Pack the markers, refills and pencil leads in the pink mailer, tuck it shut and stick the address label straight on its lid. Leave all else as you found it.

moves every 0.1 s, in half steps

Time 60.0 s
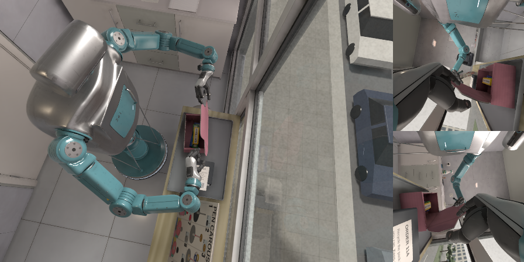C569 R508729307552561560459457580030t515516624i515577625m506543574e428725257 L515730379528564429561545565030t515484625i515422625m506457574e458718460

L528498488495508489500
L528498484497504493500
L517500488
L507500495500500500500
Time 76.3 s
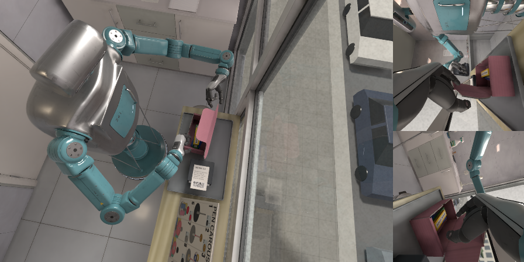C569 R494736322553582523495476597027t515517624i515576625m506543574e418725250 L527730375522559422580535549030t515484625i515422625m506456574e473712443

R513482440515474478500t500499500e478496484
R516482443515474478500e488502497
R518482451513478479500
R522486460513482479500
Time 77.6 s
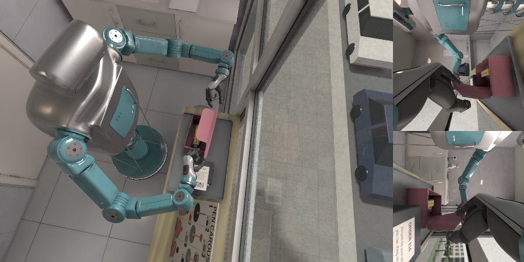C569 R507730307562559552462465586029t515516624i515577625m506543575e422725252 L527730375522559422580535549030t515484625i515422625m506456574e473712443

L502500499e498510490
Le498518481
Le496522476
Le497518477
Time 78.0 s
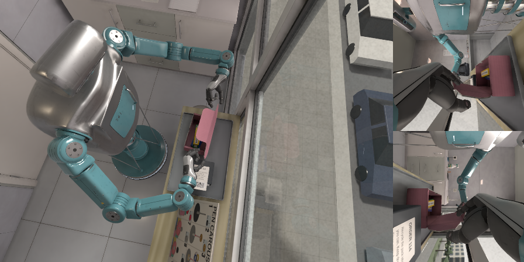C569 R507730307562559551462465586029t515516624i515577625m506543575e422725252 L527730375522559422580535549030t515484625i515422625m506456574e472715440

hold
hold
hold
Re501504508
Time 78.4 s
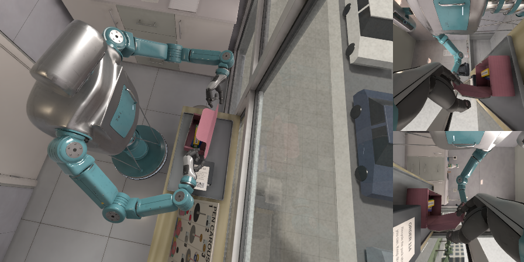C569 R507730307562559551462465586029t515516624i515577625m506543575e422725252 L527730375522559422580535549030t515484625i515422625m506456574e472716439

Re504518524
Re508530538
Re510532544
Re511528545
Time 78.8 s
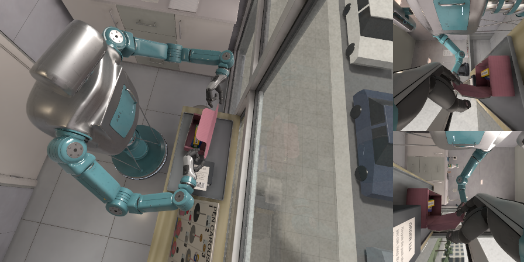C569 R507730307562559552462465586029t515516624i515577625m506543575e423730259 L527730375522559422580535549030t515484625i515422625m506456574e472716439

hold
hold
hold
R506500504498496501500t500502500i500498500m500500499 L502502495503500501500t500498500i500501500
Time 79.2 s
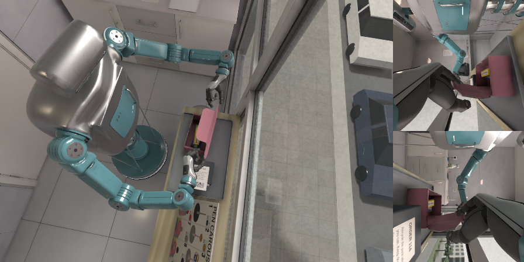C569 R507730307562559551462465586029t515516624i515577625m506543575e424732262 L527730375522559422580535549030t515484625i515422625m506456574e472716439

R513500510497494503500t500503500m500500498 L502502488504502500500t500497500i500503500m500500498
R522502515496492506500t500501500i499500500m500500499 L505502481506502504500t500496500i500504500m500501500
R525502517496492511500t500503500i500498500m500500499 L506502478508500509500m500500499
R522500516499496518500t500502500m500500501 L503502481510496518500m500500501
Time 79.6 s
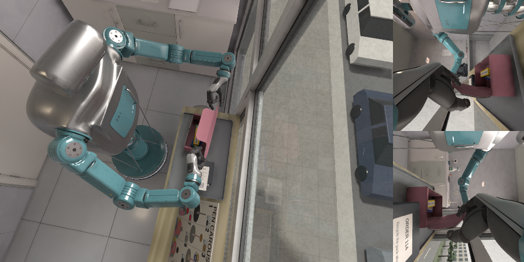C569 R510730309556563553459466584027t515518624i515576625m506543573e430728264 L528730371519563425579535550024t515481625i515426625m506457573e474714435

R514500511503502523500t500504500i500495500 L502500488510492522500t500495500i500505500
R507498506505510526500t500504500i500495500 L500498496509488526500
R502498504508514529500t500504500i500495500 L498496496508486529500t500495500i500505500
R498498505511516530500t500504500i500495500 L497498497505484531500t500498500i500502500
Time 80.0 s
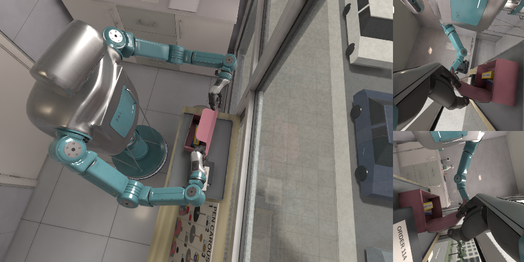C569 R512730311546571553471456585019t515522624i515571625m506543574e434727265 L528730370512571431567545559017t515476625i515430625m506457574e475713434

R495500504513516529500t500504500 L493500499503484531500t500497499i500502499m500500499
R492500506515518529500t500502500 L491500500501482532500t500499500i500501500m500500501
R490502507517518530500t500503499i500497499m500500498 L489502500499482533500t500497499i500502500m500500499
R492502506519518529500 L489502500499484533500m500500498
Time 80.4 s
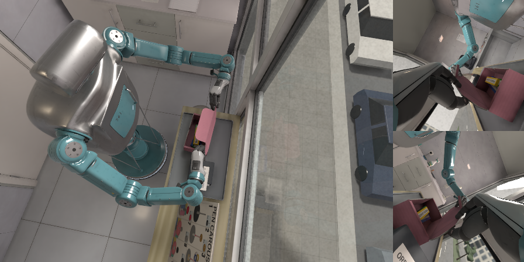C569 R511730312538574555490444582016t514524625i515568625m506543574e431729266 L526730370505574433550557566016t514475624i515432625m506457574e473717436

R492502506521516528500m500500497 L488504498498484536500
R492504506524514529500t502503500 L489504496494486537500m500500498
R492504508525512528500 L489504496492488536500
R493504509526512526500 L489504496489488535500
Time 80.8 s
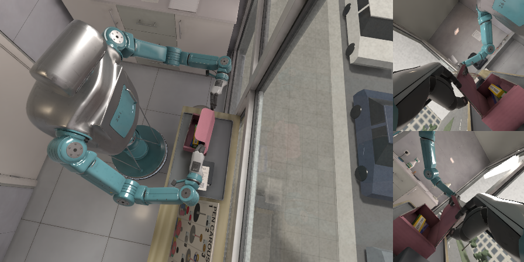C569 R508731314528571564514431571015t513525624i516566625m506543571e427733267 L523731369491571430523570568015t512475624i516432625m506457571e470720437

R493504509528512525500 L489504494489488535500
R494504511528512525500 L490504491489488535500
R497504512529512527500 L492504491489488535500
R497504512528512525500 L492504491488490533500
